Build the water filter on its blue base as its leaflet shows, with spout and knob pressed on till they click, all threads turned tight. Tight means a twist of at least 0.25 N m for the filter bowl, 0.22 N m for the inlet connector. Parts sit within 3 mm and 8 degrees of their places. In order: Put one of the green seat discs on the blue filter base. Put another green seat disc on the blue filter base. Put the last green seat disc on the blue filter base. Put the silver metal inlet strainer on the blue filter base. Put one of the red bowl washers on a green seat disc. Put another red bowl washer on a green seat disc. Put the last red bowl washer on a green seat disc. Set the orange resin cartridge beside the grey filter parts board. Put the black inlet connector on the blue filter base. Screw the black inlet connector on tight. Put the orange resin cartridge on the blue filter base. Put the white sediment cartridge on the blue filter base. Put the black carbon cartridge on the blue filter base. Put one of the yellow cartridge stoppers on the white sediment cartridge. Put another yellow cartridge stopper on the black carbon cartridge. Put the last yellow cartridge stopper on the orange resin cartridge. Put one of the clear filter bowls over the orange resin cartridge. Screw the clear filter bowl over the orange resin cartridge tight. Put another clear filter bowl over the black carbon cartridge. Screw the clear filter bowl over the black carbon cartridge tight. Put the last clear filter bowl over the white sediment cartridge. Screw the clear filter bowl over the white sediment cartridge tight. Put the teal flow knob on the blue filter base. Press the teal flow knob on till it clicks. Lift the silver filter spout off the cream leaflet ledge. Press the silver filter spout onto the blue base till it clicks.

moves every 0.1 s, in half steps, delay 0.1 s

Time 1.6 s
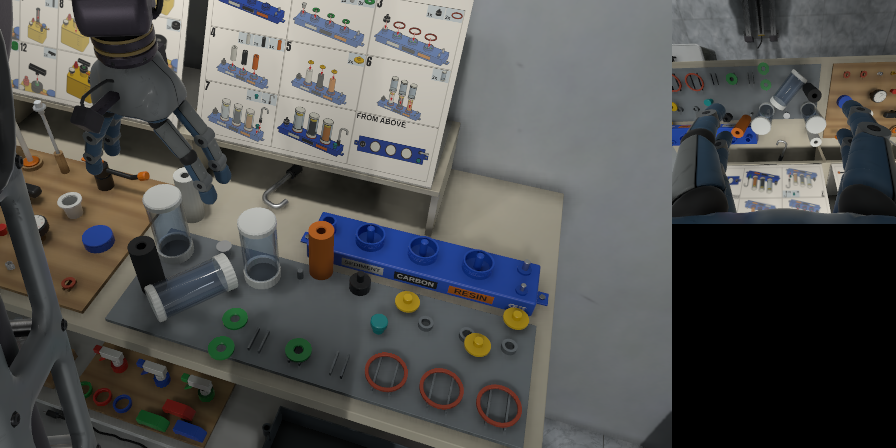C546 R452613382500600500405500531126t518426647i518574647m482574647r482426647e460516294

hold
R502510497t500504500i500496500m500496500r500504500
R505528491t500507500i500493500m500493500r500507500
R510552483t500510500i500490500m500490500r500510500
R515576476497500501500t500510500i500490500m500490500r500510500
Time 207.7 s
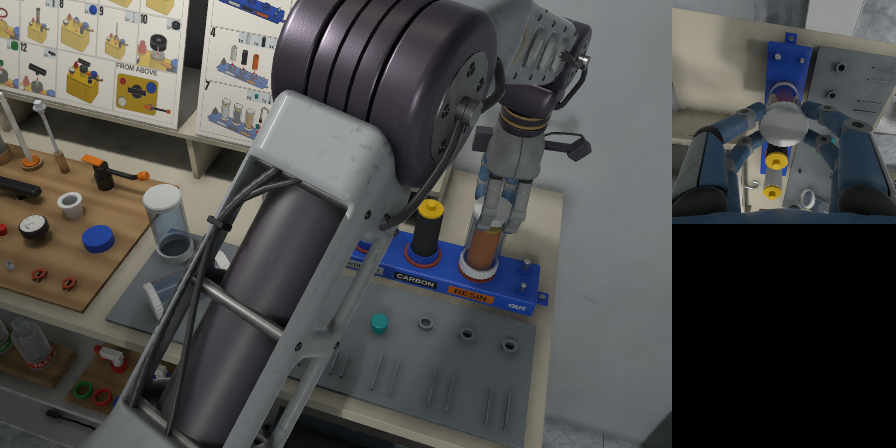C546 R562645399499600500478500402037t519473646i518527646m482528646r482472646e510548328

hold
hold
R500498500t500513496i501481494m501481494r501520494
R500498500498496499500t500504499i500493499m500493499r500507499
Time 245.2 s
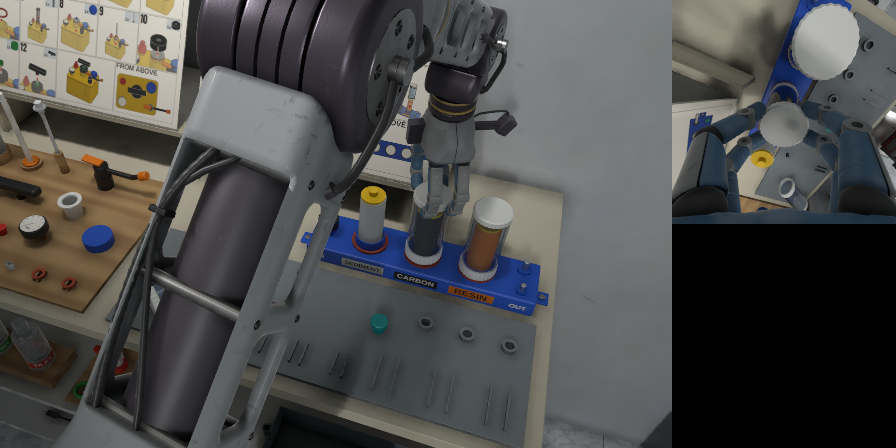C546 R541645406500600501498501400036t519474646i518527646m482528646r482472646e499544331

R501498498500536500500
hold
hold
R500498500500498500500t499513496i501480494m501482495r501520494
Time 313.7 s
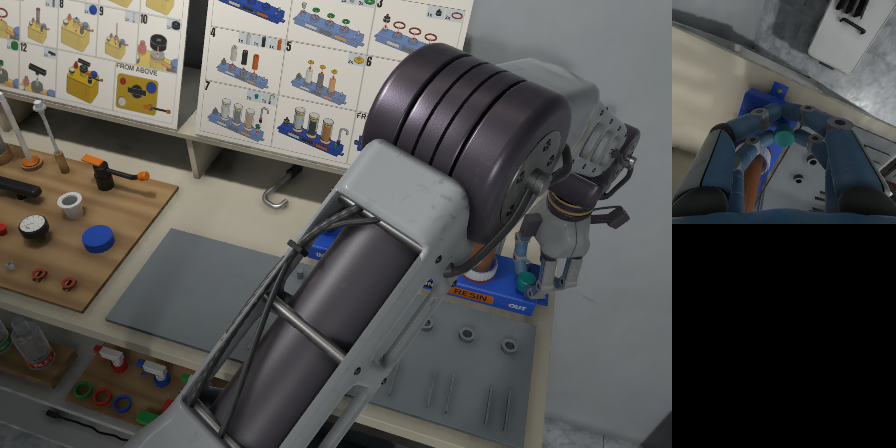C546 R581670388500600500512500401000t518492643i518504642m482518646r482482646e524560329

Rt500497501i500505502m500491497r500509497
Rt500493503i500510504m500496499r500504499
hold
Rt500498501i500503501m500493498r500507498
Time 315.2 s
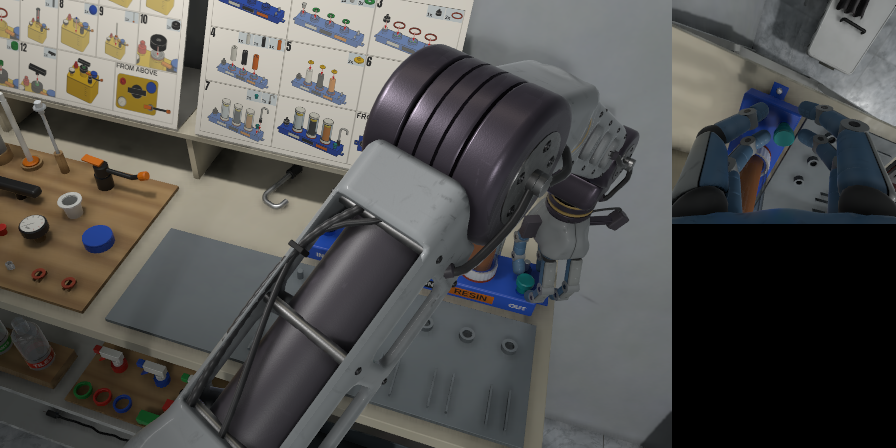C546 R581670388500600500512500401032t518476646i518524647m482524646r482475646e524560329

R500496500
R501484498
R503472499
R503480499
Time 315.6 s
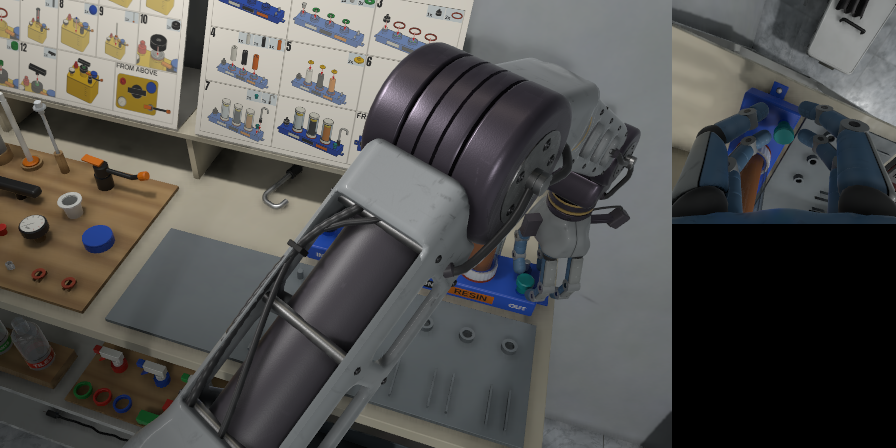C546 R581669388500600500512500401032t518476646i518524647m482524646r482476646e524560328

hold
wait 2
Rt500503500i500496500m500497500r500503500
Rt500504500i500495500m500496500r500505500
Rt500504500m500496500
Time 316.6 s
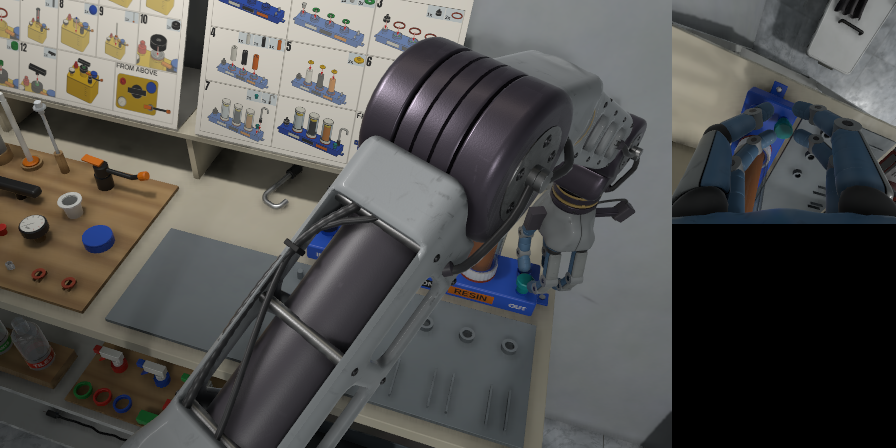C546 R581666388500600500512500401018t518483646i518517647m482518646r482483646e523559328

Rt500504500i500495500m500496500r500505500
Rt500504500i500495500m500496500r500505500
Rt500504500i500495500m500496500r500505500
Rt500504500i500495500m500496500r500505500
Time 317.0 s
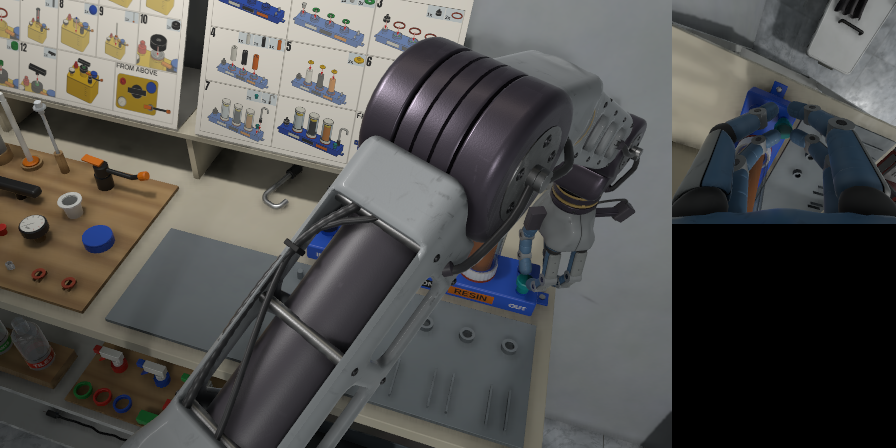C546 R581666388500600500512500401006t518488646i518510647m482513646r482489647e523559328

Rt500504500i500495500m500495500r500505500
Rt500504500i500495500m500495500r500505500
Rt500504500m500495500
R500502500t500504500m500495500
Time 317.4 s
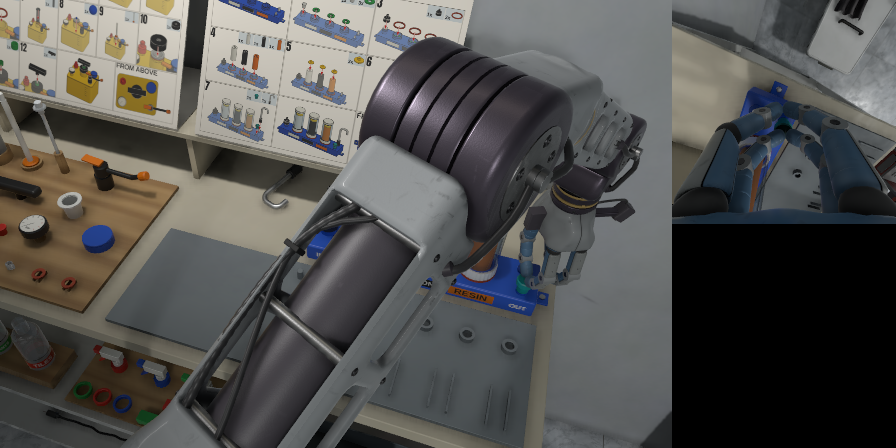C546 R581666388500600500512500401000t518492646i518506647m482509647r482494647e523559328

R499508502498500499500t500504499i500493497m500494498r500506498
R499514502t500504498i500492497m500494497r500507497
R499520502t500504498
R500524500i500493497m500494498
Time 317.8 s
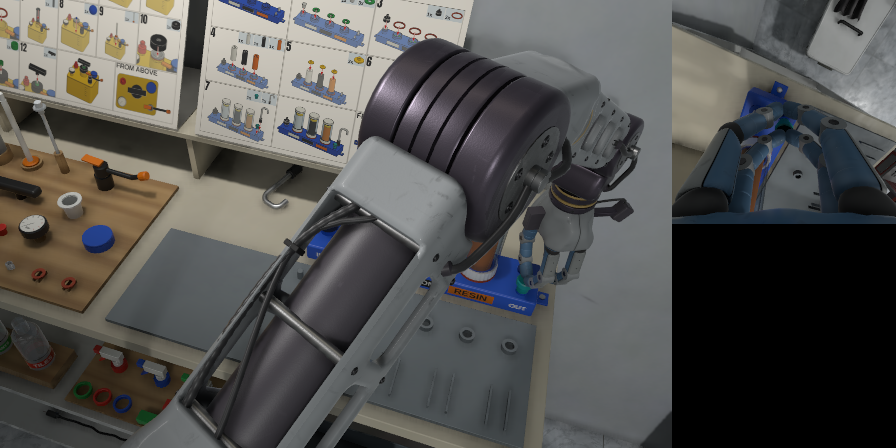C546 R581667388501600500512500401000t518493647i518505647m482508646r482496646e523559329

R499524497
R499518497
R499508497
R498500499t500503498i500494497m500495498
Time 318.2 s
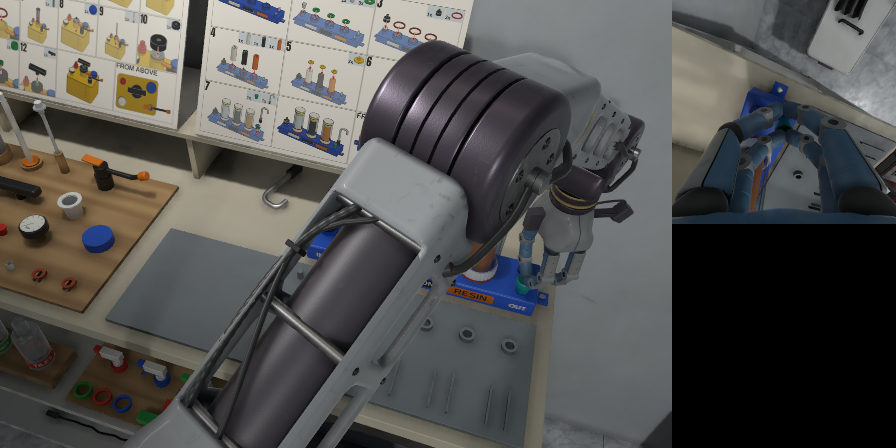C546 R581667388500600500512500401000t518493647i518505647m482507646r482495646e524559329

R498490499m500495498
R500488500r500505498
Rm500495498r500505498
Ri500495498
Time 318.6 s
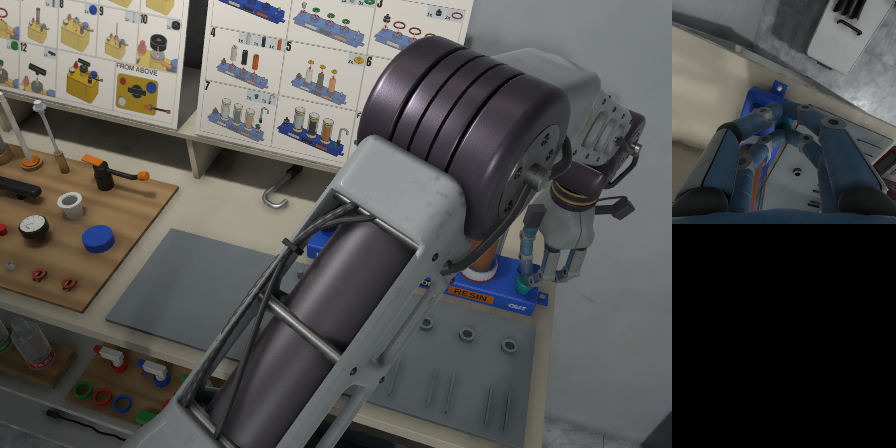C546 R581665388501600500512500401000t518492646i518505647m482507646r482495646e523559328

hold
Rm500496498
R500486500500498500500t500501499i500498498m500498498r500502498
R500468500498492499500t500495500i500505500m500504500r500495500
R500444500495482497500t500489500i500513500m500510500r500487500
R499426502489468495500t500489501i500514501m500511501r500486501
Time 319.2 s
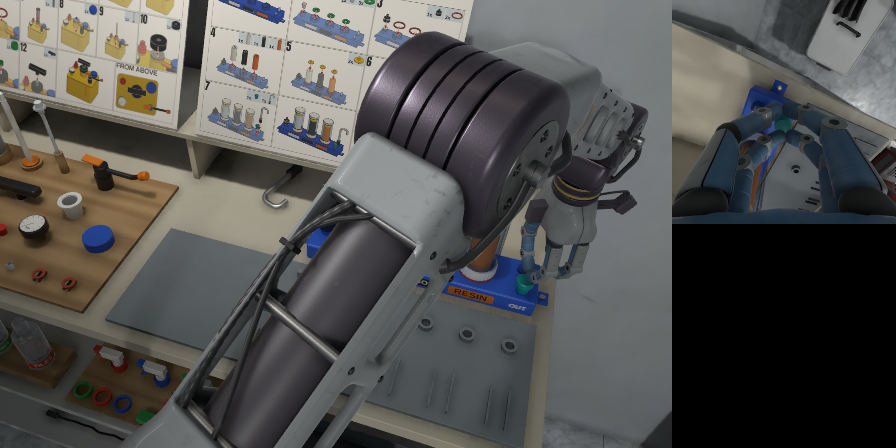C546 R581660388501600499517499401001t518490646i518507646m482509646r482493646e521556327

R496414502486456496500t500493500i500511500
R493410503484448495500i500505500
R489412503482444496500
R480416506480442495500
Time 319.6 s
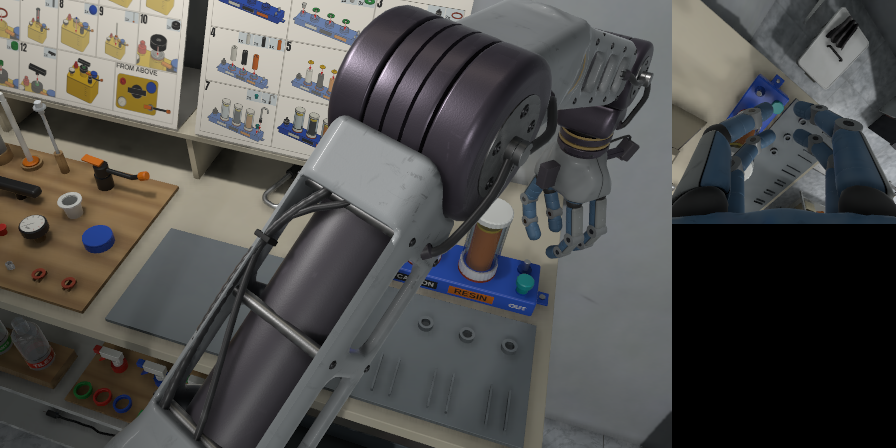C546 R581644388506599491544489411022t518481646i518519647m482519647r482481647e517552327

R466432510477438495500r500501500
R456444511476434497500t500501501i500499500m500499500
R448464513473432498500
R442478514473432498500t500501500
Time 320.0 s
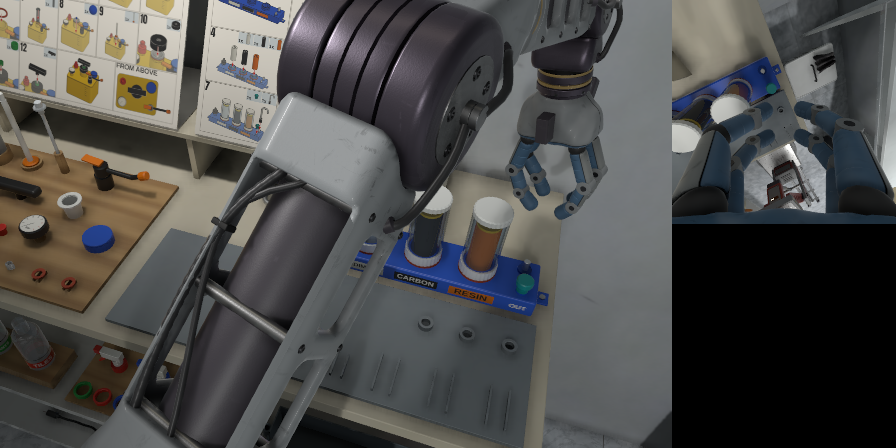C546 R574628390516597480579475444022t518481646i518519647m482519647r482481647e509547328

R441492516472432499500
R442498514469430500500
R442500514467430501500
R442502514467430501500
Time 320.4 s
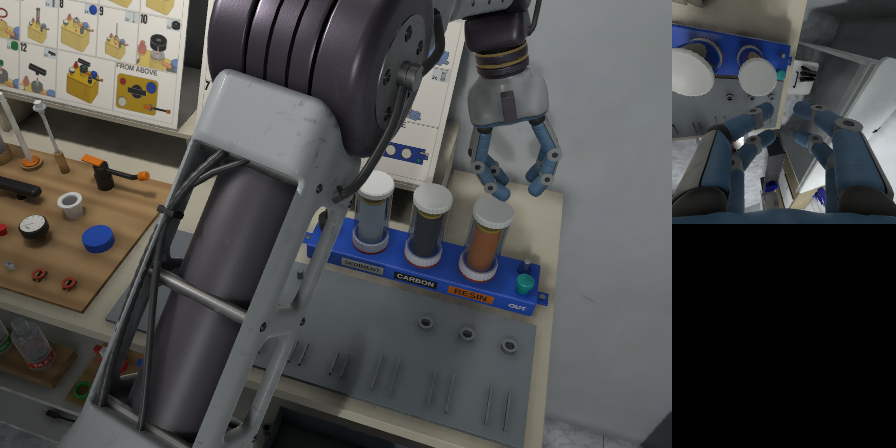C546 R560625393532590471595468505020t518482647i518518647m482518647r482481647e496543332

R445502513466432502500
R445500513464432501500
R447502514462432500500
R448504513460432501500
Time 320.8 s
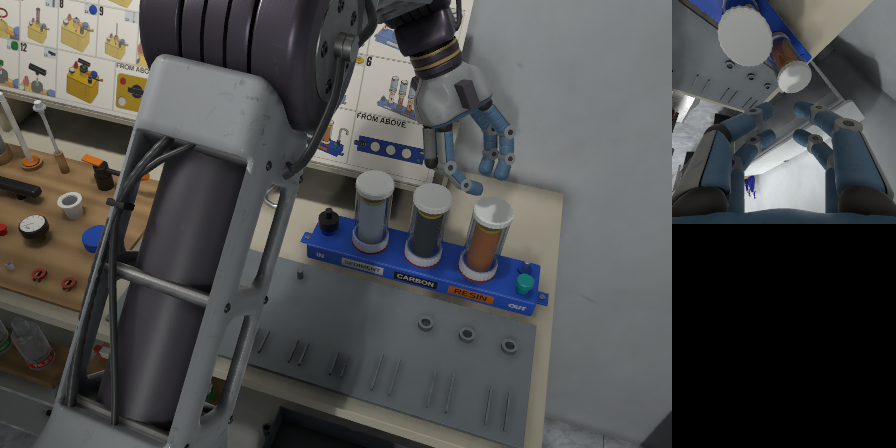C546 R550625396545583468581477554020t518482647i518518647m482518647r482481647e489542333

R449508514460434501500
R449506514460434501500
R449506514455436501500
R451508515454436498500
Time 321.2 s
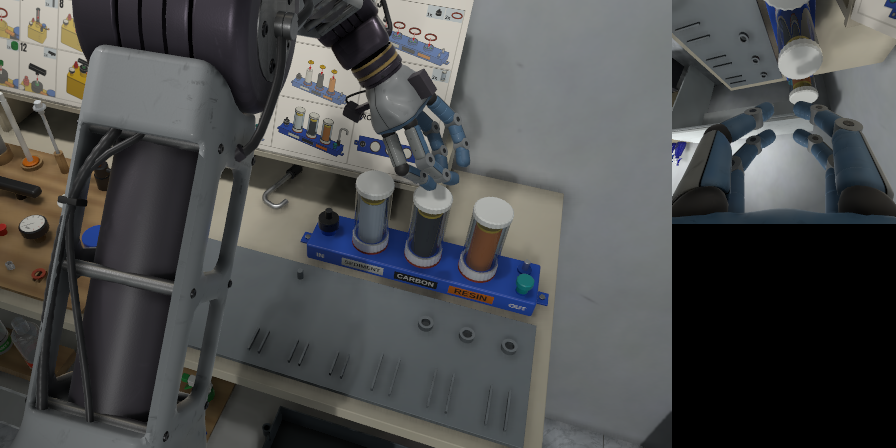C546 R539626399560574471543500590020t518482647i518518647m482518647r482481647e480540334

R450512516454436498500
R451512515453438497500
R453514516451438496500
R453516516451440496500
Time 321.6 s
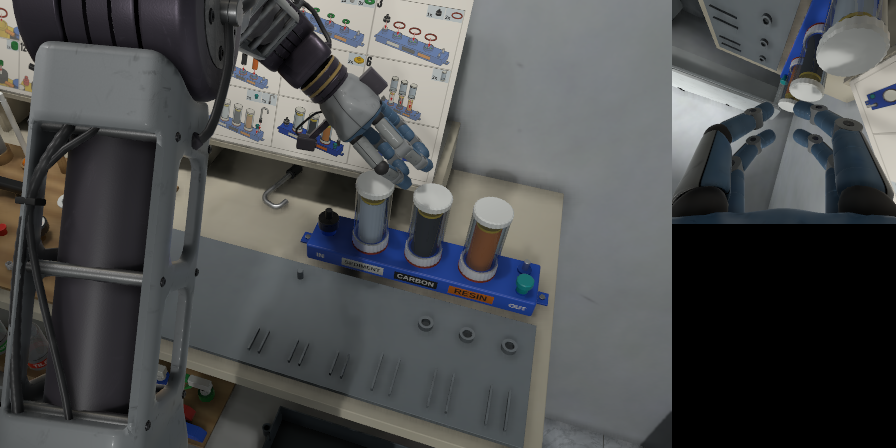C546 R528628404575563480491539592020t518482647i518518647m482518647r482481647e470540336

R452516517450440493500
R454518518450440490500
R456518518451442489500
R456520518449444488500
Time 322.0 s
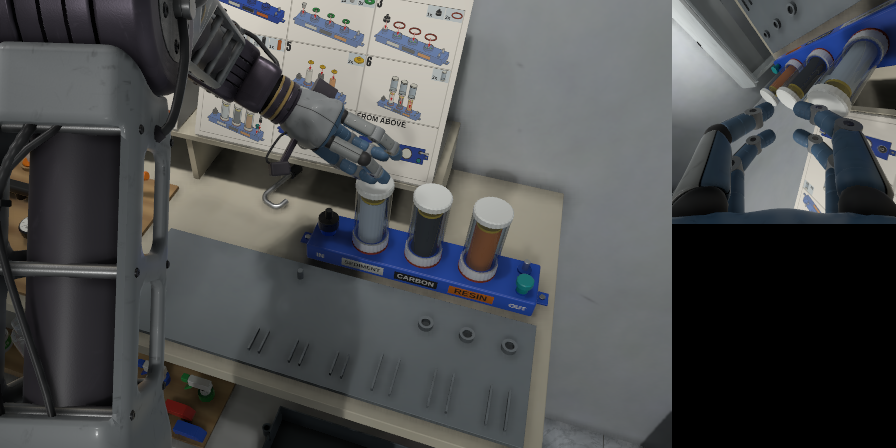C546 R519631408583555493462567564020t518482647i518518647m482518647r482481647e464540337

R455520520447444487500
R455522520448444485500
R455524520449446480500
R457526521450446479500
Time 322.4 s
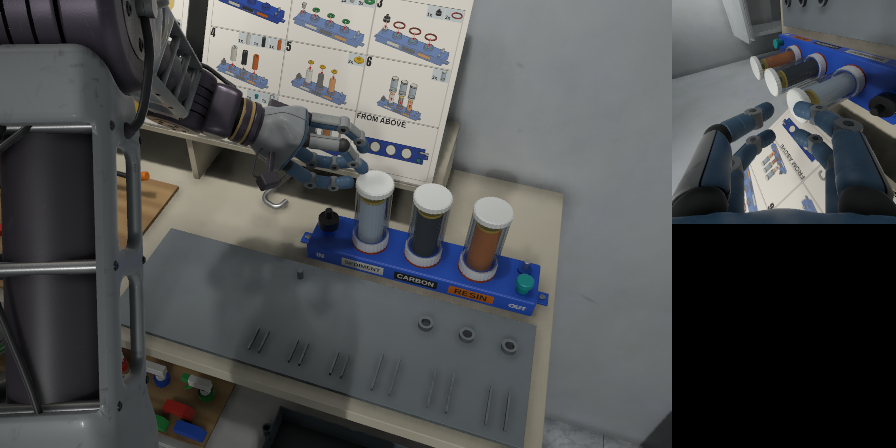C546 R509635412588547510452587513020t518482647i518518647m482518647r482481647e458542338

R456526522450446479500
R456526522449448476500
R455530524451448472500
R458532523452448471500
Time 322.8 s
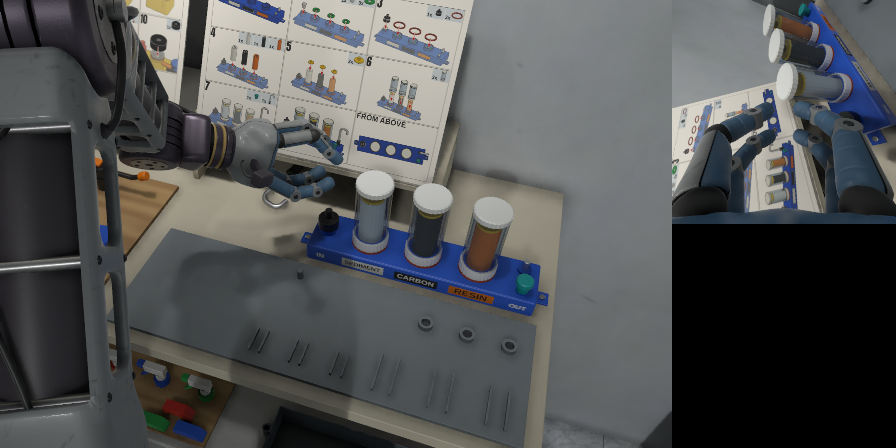C546 R499641418587540529473588461020t518482647i518518647m482518647r482481647e452544340

R457530525455450470500
R457532525456450468500
R456534527457450467500
R454534528459452463500
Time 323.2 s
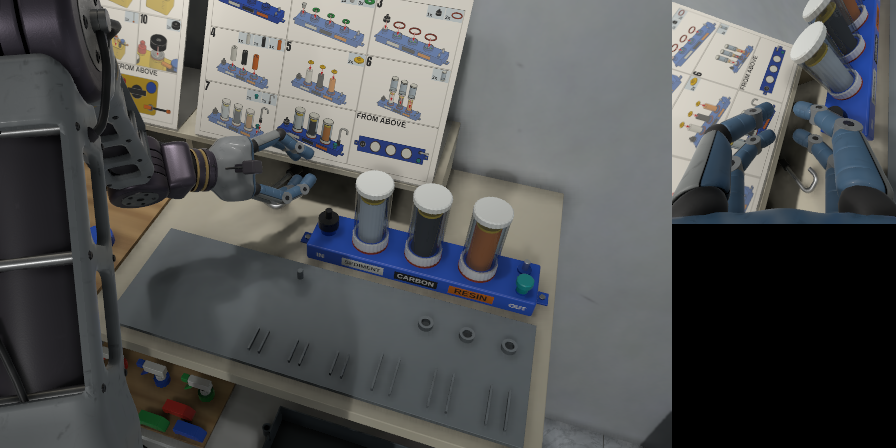C546 R490648424581534548513569429020t518482647i518518647m482518647r482481647e448548342

R452536529462452463500
R451538531462454463500
R453544535465454462500
R455550538469456462500
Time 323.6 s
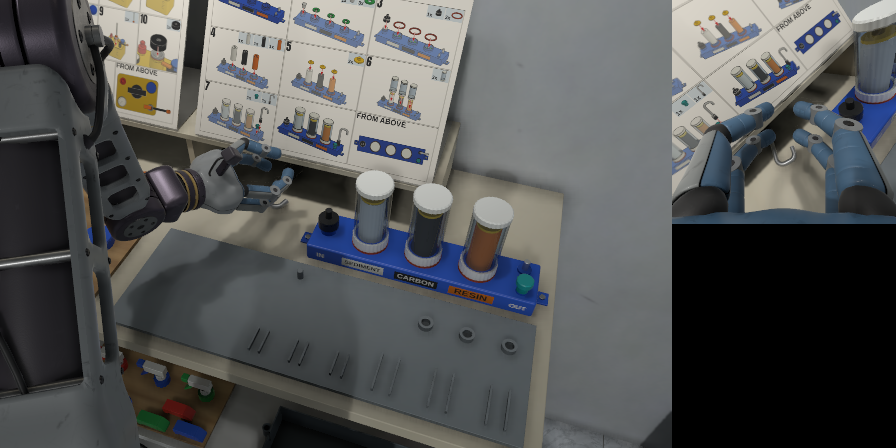C546 R479656431569531565555536425020t518482647i518518647m482518647r482481647e445553346

R469556540473460464500
R486562543478464468500
R504556540484472476500
R513544532491484488500
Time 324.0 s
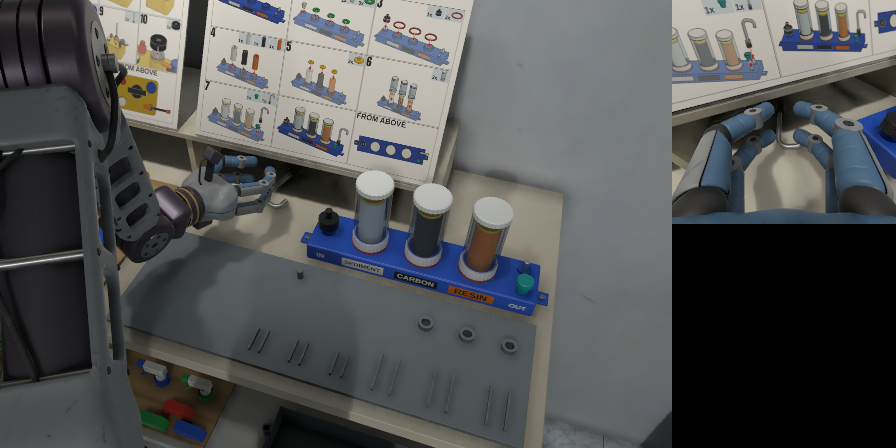C546 R472668441555530578581502441020t518482647i518518647m482518647r482481647e444563353

R514526520496494495500
hold
hold
R502500501
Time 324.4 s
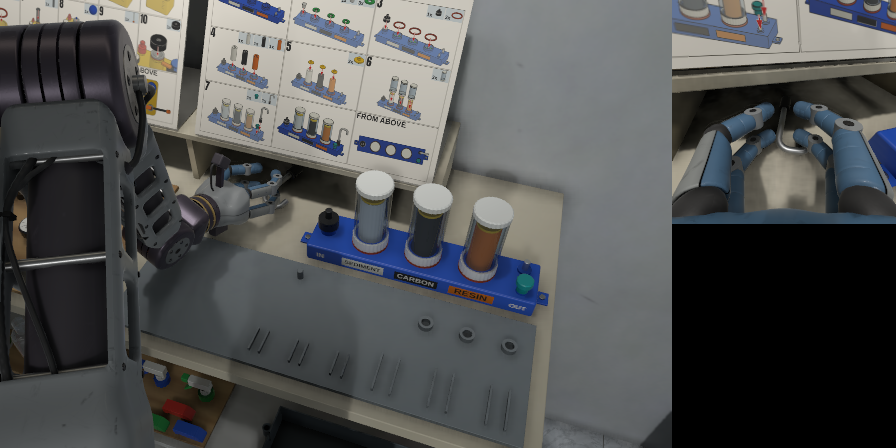C546 R474674445552530580585494448020t518482647i518518647m482518647r482481647e447569357

R507504511501498503500
R514508523499496506500
R519508530499496506500
R519508530
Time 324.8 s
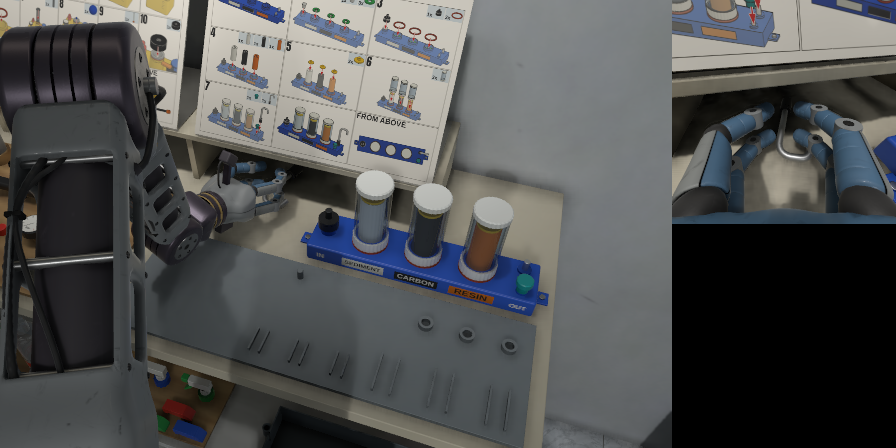C546 R476675449549532581586496449020t518482647i518518647m482518647r482481647e449570358

R519508530
R519508530
R516512528
R513516522
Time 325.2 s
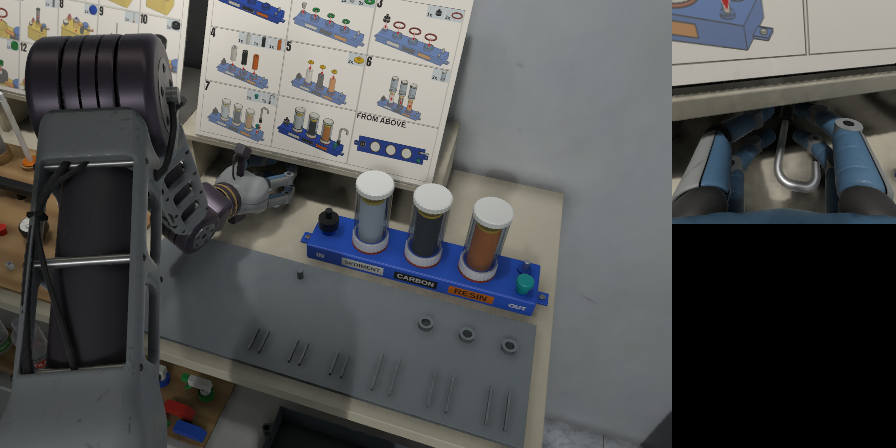C546 R480678456549533581586497450020t518482647i518518647m482518647r482481647e453574360

R509512512
hold
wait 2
Rt500503500i500496500m500496500r500504500
Rt500505500i500495500m500495500r500506500
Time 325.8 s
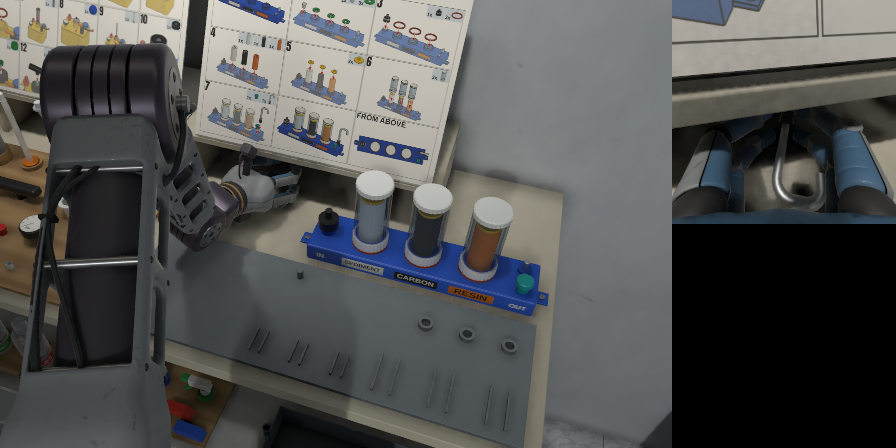C546 R481679458549533581586497450020t518482647i518518647m482518647r482482647e454576361

Ri500495500m500495500
Rt500505500i500494500m500495500r500506500
Rt500505500i500494500m500495500r500506500
Rt500505500i500494500m500495500r500506500
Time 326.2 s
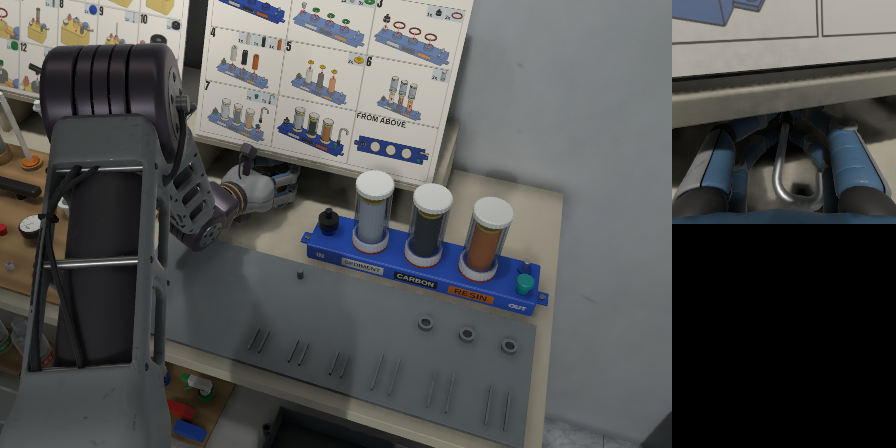C546 R481679458549533581586497450008t518488647i518512647m482513647r482488647e454576361

Rt500505500i500494499m500499499r500501499
Rt500505500i500495500
R496496495t500501499i500497498m500494497r500507497
R492488486t500507496i500487494m500483494r500518493
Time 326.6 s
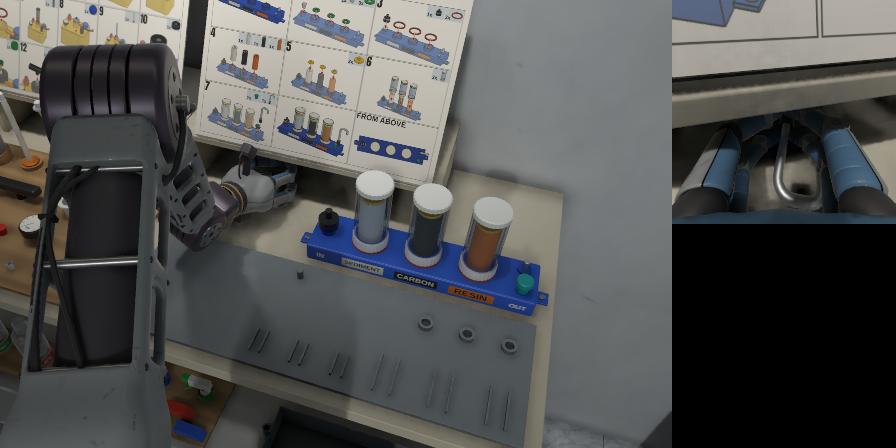C546 R481679458549533581586497450000t518493647i518507647m482512647r482488647e454576361

R491484485t500509495i500485492m500481493r500520492
Rt500502499i500496499m500492498r500508498
Ri500498499
hold
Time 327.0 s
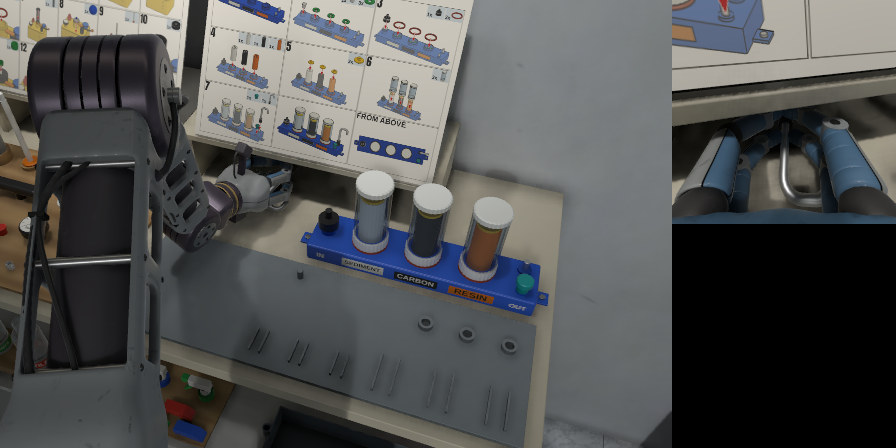C546 R480677455548533581586497450000t518493646i518505646m482512648r482490647e453574360

Rt500501499r500508497
R496498491
R487492476m500492497
R478488463t500502499
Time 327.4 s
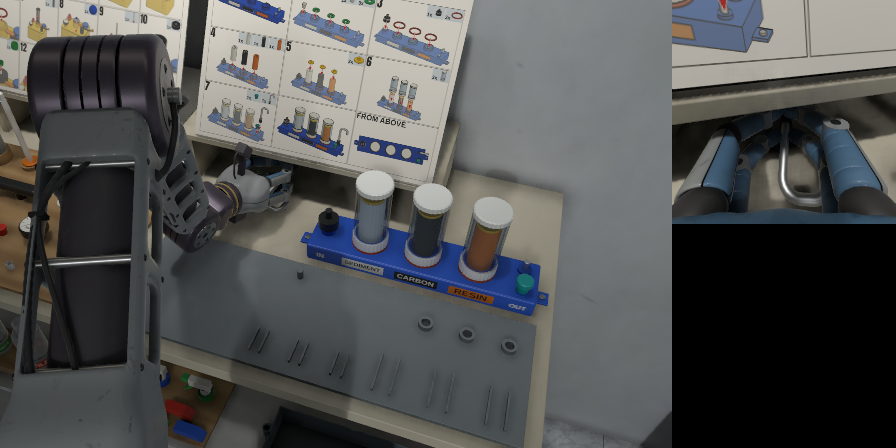C546 R480677455549533581586497450000t518492646i518506646m482512648r482490648e453573360

R472490454
R475488452503504507500
R485478451507514516500
R495476455516528528500
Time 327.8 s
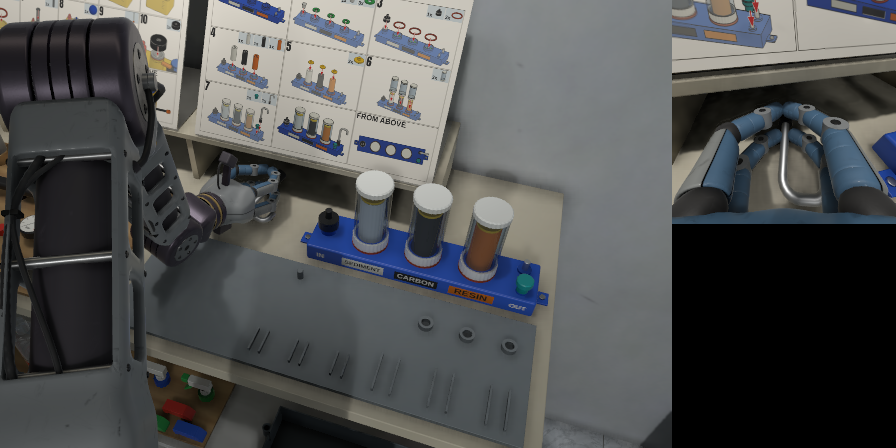C546 R474674444549533581585501448000t518492646i518506646m482512648r482490648e448566355

R501480461525542543500
R505486465530550551500
R508488467533554553500
R509492470536556552500
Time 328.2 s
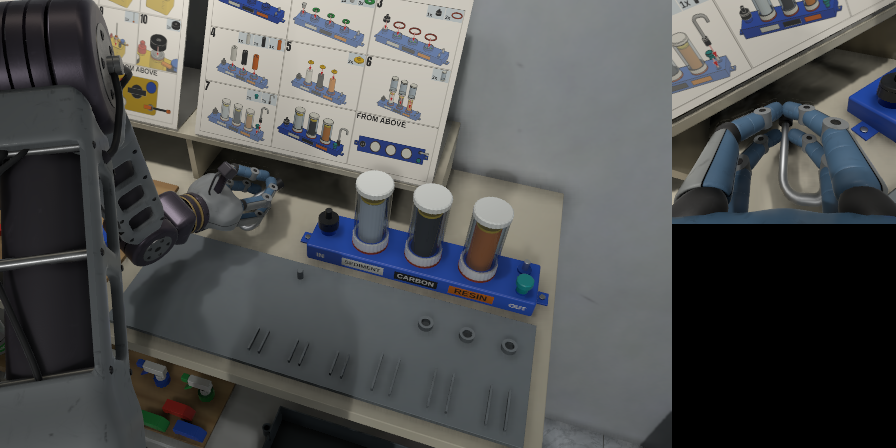C546 R474670436560535572564532430000t518492646i518506646m482512648r482490648e444562352

R508492472540556550500
R506492475541558548500
R506494475542558547500
R507494476543558545500
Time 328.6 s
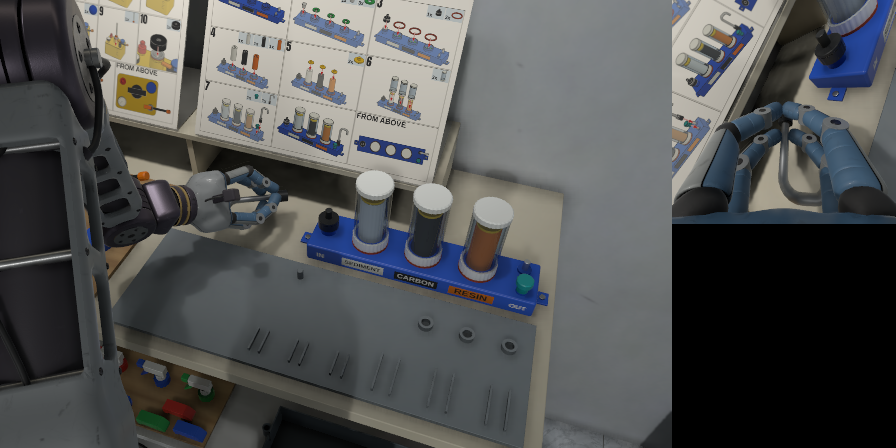C546 R476668429573542554513570429000t518492646i518506646m482512648r482490648e441560350

R509496477542558542500
R509494477543560541500
R509494477543562541500
R509494477544562539500
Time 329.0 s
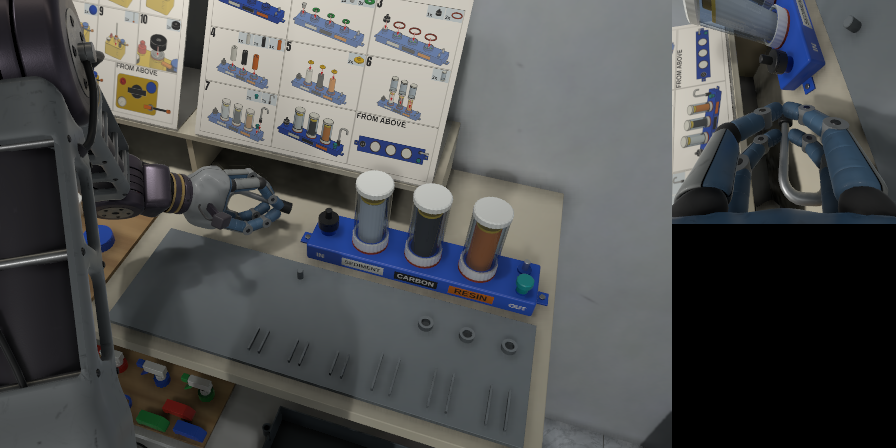C546 R478667424578551536462585463000t518492646i518506646m482512648r482490648e441558349

R509496477545564534500
R509496477544564532500
R511496478542566531500
R512494477542568531500
